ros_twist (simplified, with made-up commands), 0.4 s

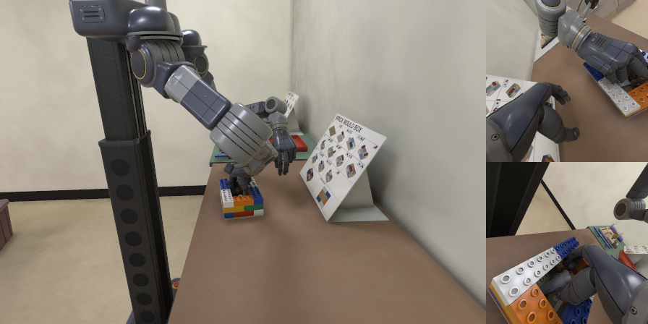R 254 -8 37, -2 15 -99, -54 83 14, 48, tips 15 14 125, 24 77 126, 6 79 126, -10 41 61, -22 40 55. L 402 60 107, 0 0 -100, -17 99 0, 59, tips 15 -10 124, 24 -83 125, 7 -84 125, -10 -40 66, -22 -39 59. Base. Camera 293 -917 465, -2 95 -32, 100 1 -3

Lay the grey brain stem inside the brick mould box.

right_twist: {linear: {x: 0.000, y: 0.000, z: 0.008}, angular: {x: 0.00, y: 0.00, z: 0.00}}
right_gripper: {position: 0.047}
right_thumb: {thumb_x: 0.000, thumb_y: 0.000, thumb_z: 0.000}
right_index: {index_x: 0.000, index_y: 0.000, index_z: 0.000}
right_middle: {middle_x: 0.000, middle_y: 0.000, middle_z: 0.000}
right_ring: {ring_x: 0.000, ring_y: 0.000, ring_z: 0.003}
right_little: {little_x: -0.001, little_y: 0.000, little_z: 0.004}
left_twist: {linear: {x: 0.000, y: 0.000, z: 0.000}, angular: {x: 0.00, y: 0.00, z: 0.00}}
left_gripper: {position: 0.059}
left_thumb: {thumb_x: 0.000, thumb_y: 0.000, thumb_z: 0.000}
left_index: {index_x: 0.000, index_y: 0.000, index_z: 0.000}
left_middle: {middle_x: 0.000, middle_y: 0.000, middle_z: 0.000}
left_ring: {ring_x: 0.000, ring_y: 0.000, ring_z: 0.000}
left_little: {little_x: 0.000, little_y: 0.000, little_z: 0.000}
cmd_vel: {linear: {x: 0.000, y: 0.000}, angular: {z: 0.000}}
